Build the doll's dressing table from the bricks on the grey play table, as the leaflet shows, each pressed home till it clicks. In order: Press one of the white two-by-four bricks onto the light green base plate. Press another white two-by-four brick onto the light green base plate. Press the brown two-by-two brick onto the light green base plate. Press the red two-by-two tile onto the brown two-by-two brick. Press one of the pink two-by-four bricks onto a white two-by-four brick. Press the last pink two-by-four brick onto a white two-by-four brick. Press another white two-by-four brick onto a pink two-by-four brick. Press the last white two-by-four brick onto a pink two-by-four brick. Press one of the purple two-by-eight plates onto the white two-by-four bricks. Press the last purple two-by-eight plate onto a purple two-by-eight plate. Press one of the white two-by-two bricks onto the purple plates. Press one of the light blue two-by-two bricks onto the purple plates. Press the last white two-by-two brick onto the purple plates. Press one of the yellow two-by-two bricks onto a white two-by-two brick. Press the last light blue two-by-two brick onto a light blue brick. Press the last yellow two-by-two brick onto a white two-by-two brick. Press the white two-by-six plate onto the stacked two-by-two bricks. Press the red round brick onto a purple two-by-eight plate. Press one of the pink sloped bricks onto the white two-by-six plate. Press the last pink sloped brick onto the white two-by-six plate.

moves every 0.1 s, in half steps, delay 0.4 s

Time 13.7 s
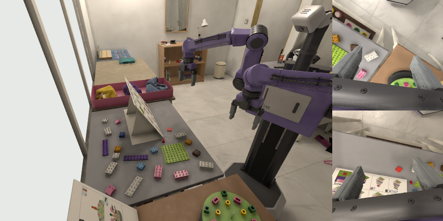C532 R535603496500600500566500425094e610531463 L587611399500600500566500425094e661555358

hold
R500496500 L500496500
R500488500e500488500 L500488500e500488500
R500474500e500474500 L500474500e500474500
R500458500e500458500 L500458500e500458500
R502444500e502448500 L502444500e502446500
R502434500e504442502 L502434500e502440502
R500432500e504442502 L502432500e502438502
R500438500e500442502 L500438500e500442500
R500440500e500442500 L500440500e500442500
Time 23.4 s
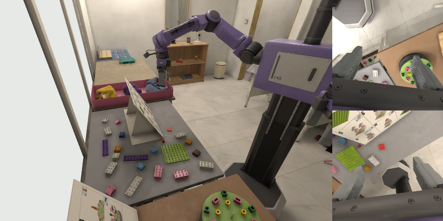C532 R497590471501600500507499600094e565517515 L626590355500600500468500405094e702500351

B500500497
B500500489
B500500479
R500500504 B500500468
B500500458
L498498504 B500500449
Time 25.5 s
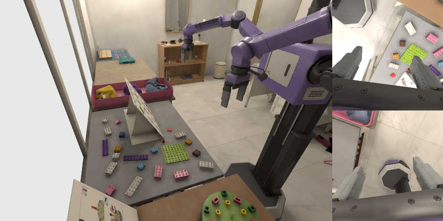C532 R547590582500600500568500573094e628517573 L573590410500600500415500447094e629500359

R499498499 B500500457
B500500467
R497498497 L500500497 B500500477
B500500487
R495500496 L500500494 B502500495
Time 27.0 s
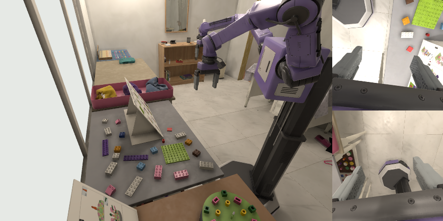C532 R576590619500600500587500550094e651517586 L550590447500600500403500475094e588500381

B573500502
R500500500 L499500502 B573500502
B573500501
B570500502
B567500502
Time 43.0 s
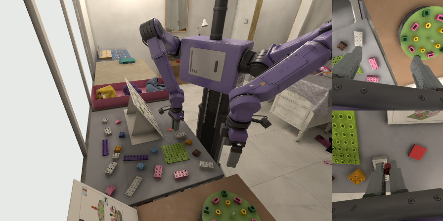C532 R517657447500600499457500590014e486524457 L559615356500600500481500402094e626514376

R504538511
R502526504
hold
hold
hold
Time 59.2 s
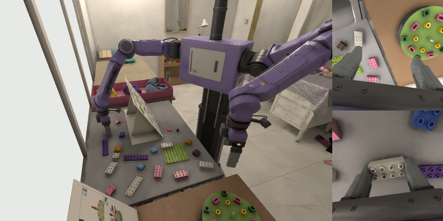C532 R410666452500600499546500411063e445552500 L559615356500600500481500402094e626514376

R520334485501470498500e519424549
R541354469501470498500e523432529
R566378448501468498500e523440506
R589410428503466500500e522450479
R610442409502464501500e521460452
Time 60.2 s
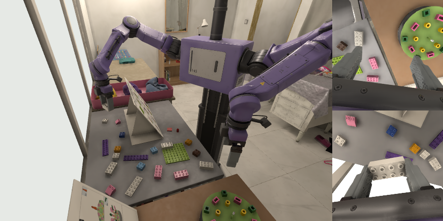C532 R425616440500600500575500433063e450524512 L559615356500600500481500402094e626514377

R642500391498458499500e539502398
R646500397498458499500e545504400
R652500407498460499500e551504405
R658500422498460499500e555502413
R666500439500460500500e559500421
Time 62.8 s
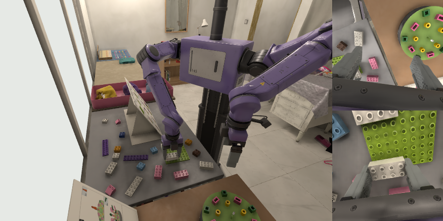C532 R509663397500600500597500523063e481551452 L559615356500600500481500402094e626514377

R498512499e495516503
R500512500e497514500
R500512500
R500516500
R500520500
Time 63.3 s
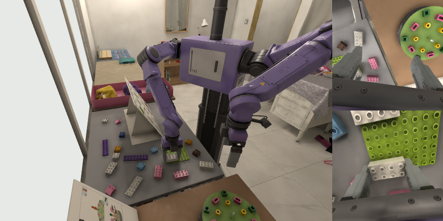C532 R509666397500600500597500524063e481553451 L559615356500600500481500402094e626514377

R500524500501500498500
R500526500
hold
hold
R500512500
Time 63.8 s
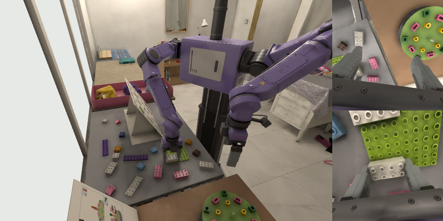C532 R509666397500600500597500524063e481555451 L559615356500600500481500402094e626514376

R499504502
hold
hold
hold
R500502500
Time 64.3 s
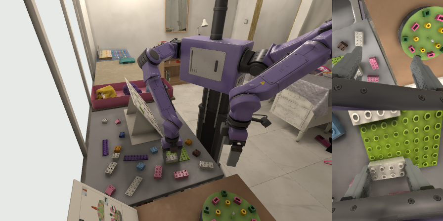C532 R509667397500600500597500524063e481556452 L559615356500600500481500402094e626515376

hold
hold
R500500500500500500500
hold
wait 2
R500500500500500500510
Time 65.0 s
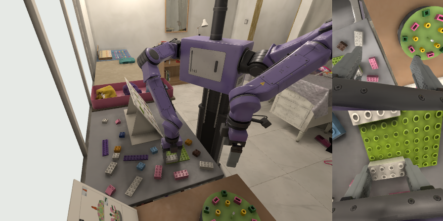C532 R509667397500600500597500524063e481555451 L559615356500600500481500402094e626514377

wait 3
R500492500
R499474502
R503456503500492500500
R513448506500472500500
R525452510500448500479
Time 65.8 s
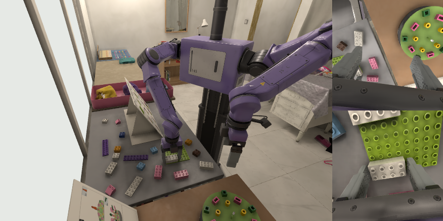C532 R509667397500600500597500524073e481555451 L559615356500600500481500402094e626514377

R540464514500426500500e493484505
R547474518500410500500e495496503
R555484518500402500500e497508500
R556490520500398500500e501510498
R555492518502398501500e501514498
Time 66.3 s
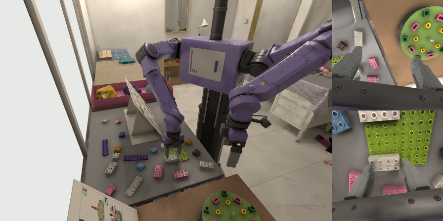C532 R511659397500600500592500539051e480549452 L559615356500600500481500402094e626514377

R555494518500398500500e503518497
R555496518500398500500e503520497
R553498520500398500500e507518495
R553498520500398500500e511516493
R553500520500398500500e511520493
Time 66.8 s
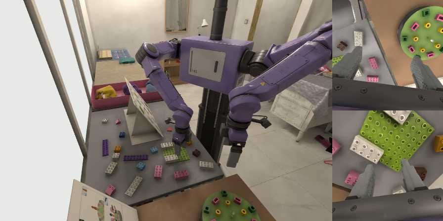C532 R522656401500600500548500588052e479550453 L559615356500600500481500402094e626515377

R556500520500398500500e513522490
R558502521500400500500e513522493
R556504520500410500500e518520491
R550510518500424500500e522522489
R535518511500448500500e516524493
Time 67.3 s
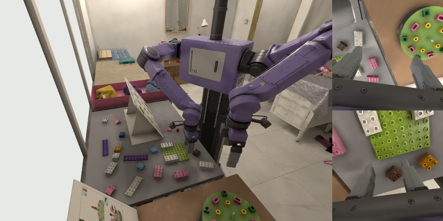C532 R532656405500600500480500598052e480553452 L559615356500600500481500402094e626515377

R522524508500468500500
hold
hold
R500504500
hold
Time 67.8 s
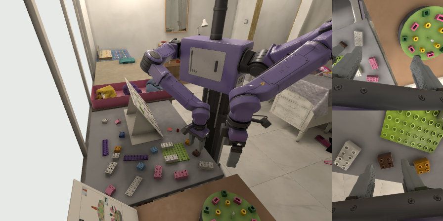C532 R542657408500600500432500573052e484558450 L559615356500600500481500402094e626514376

hold
R501510498
R501520498
R503534500
R503542500
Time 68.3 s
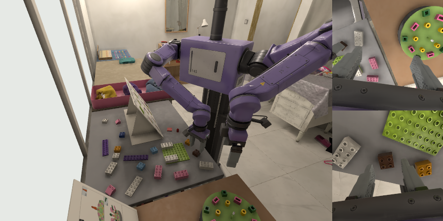C532 R543659408500600500429500571052e485560449 L559615356500600500481500402094e626515377

R501544498
R501538498
hold
R500512500
R500504500
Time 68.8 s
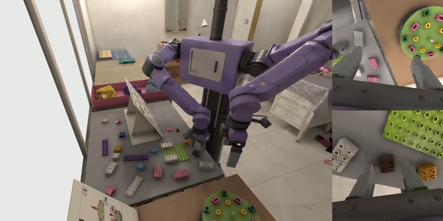C532 R543665408500600500429500571052e486562449 L559615356500600500481500402094e626515377

hold
hold
hold
R500500500500500500460
R500500500500500500460
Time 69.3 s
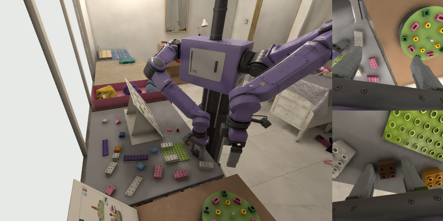C532 R543669408500600500429500571052e488565449 L559615356500600500481500402094e626515377

R500500500500500500460
R500500500500500500490
R500488500500500500490e492498504
R500468500500500500490
R496450502500504500500
R487442503500514500500
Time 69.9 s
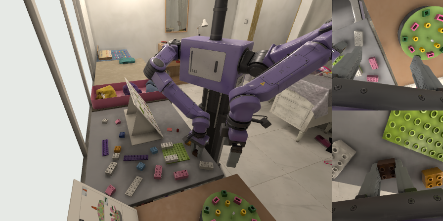C532 R543669408500600500429500571031e488566449 L559615356500600500481500402094e626515377

R474446507500526500500
R457456509500538500500
R436470512500548500500e451464525
R418484516500556500500e442474533
R412498519500558500500e443482536
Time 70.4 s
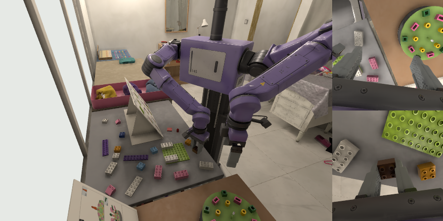C532 R542661408500600500432500573031e486562449 L559615356500600500481500402094e626515377

R416512517500554500500e455486530
R437526514500542500500e471498520
R460538508500528500500e484512510
R479536504502516501500e499520502
hold
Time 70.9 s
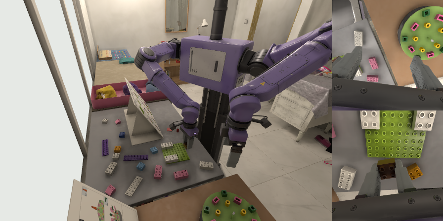C532 R529657411500600500460500592031e476554454 L559615356500600500481500402094e626514376

R497512500500504500500
hold
hold
hold
R499506502
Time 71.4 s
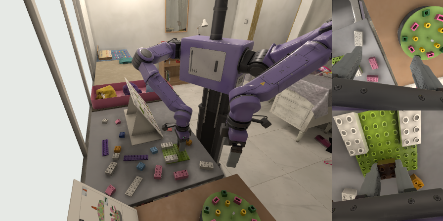C532 R522663412500600500476500597031e473556456 L559615356500600500481500402094e626514376

R497512500
R497514500
R498514499
R500512500500498500500
R500512500
R500512500
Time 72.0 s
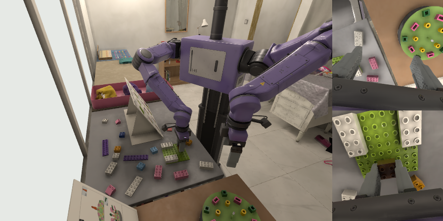C532 R522664412500600500477500597031e473557456 L559615356500600500481500402094e626514376

R500514500
R500514500
R500518500
hold
hold
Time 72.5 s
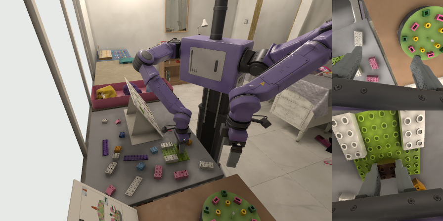C532 R522666412500600500476500597031e473558456 L559615356500600500481500402094e626514376

R500508500
R500504500
R500502500
hold
hold
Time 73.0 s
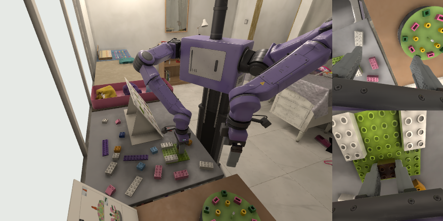C532 R522667412500600500476500597031e474559456 L559615356500600500481500402094e626514376

hold
R500500500
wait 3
R500500500500500500510
R500500500500500500509
hold
hold
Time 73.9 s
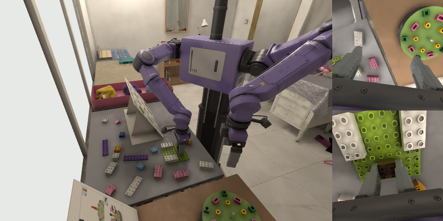C532 R522667412500600500476500597031e474559456 L559615356500600500481500402094e626514376

R500492500
R500472500
R498456506
R496448517500504500500
R490452541500508500512e471456523
R480462572500514500500
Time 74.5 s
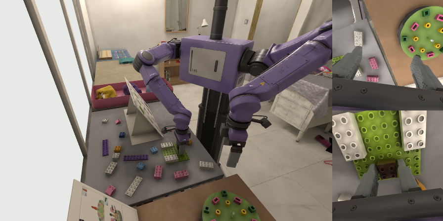C532 R522667412500600500476500597040e474559456 L559615356500600500481500402094e626514376

R468472603500518500500
R460484632500524500500e444452560
R455490651500528500500e439458572
R454496661500532500500e437468580
R456500660501530498500e438476586
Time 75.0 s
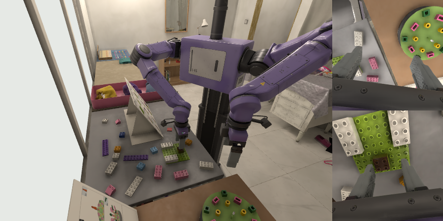C532 R520658417500600500479500598052e470551459 L559615356500600500481500402094e626514376

R460504645503526500500e447492581
R468510618503520500500
R479522580502514501500
R488526547
hold
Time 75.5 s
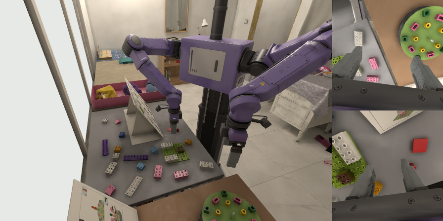C532 R512656445500600499497501600052e458543473 L559615356500600500481500402094e626514376

R498512509
R499504502
hold
hold
R503510500
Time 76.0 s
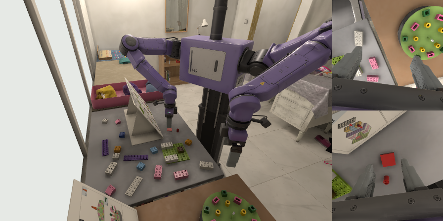C532 R507659461500600500507500600052e452545482 L559615356500600500481500402094e626514376

R504522498
R504538498
R504546498
R503546500
R502540501
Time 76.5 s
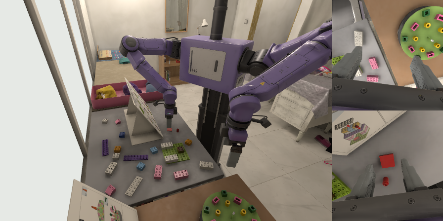C532 R507661461500600500507500600052e452545482 L559615356500600500481500402094e626514376

R502526501
R502514501
hold
hold
hold
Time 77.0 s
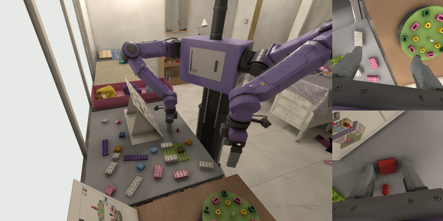C532 R508669461499600500507500600052e453552478 L559615356500600500481500402094e626514376

R500500500500500500460
R500500500500500500460
R500500500500500500466
hold
R500496500
R500480500e494488511
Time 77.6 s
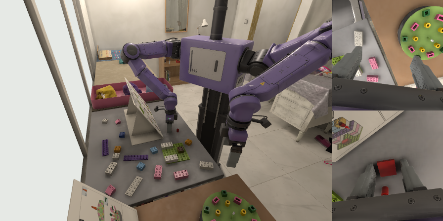C532 R508670461500600500507500600034e453554478 L559615356500600500481500402094e626514376

R500460500500502500500
R502444491500510500500
R505442481500522500500
R511448458500536500500
R519456435500550500500
R526468411500566500500
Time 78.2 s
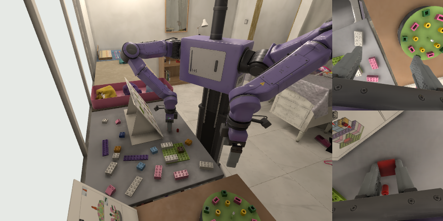C532 R508668461500600500507500600031e453552479 L559615356500600500481500402094e626514376

R531476392500580500500e534500448
R535486381498590499500e538508443
R537490375498596499500e548516438
R536494370498600499500e550516438
R537498368498598499500e557520436
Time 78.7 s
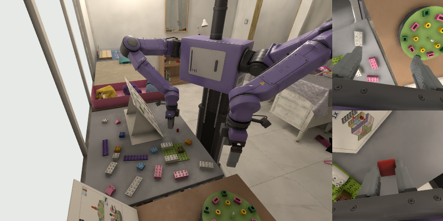C532 R510658452499600500532500595031e455545477 L559615356500600500481500402094e626514376

R537500375498588499500
R533506390498574499500
R523516421498550499500
R513524452498530499500
R505522478
